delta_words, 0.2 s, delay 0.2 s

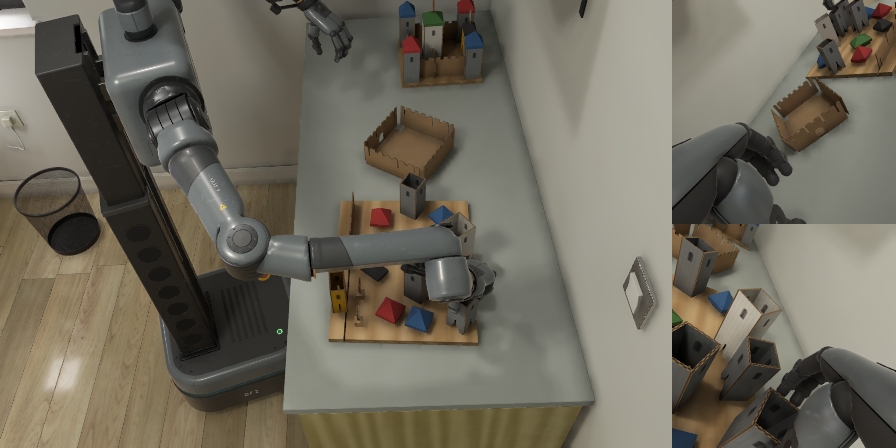R 173 1108 706, 0 100 0, 66 0 75, 53, tips 17 13 124, 27 82 125, 6 82 124, -13 40 66. L -105 1041 1467, 1 100 0, -86 0 51, 45, tips 17 -16 123, 26 -78 124, 6 -78 124, -15 -78 121. Base. Camera 1232, -6 77 64, 100 8 0

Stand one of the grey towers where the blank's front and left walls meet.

R down 8 tipaway 0t500499500i500499500m500499500r500500501 L right 0 open 1t500500500i500500500m500500500r500499500 B500500500
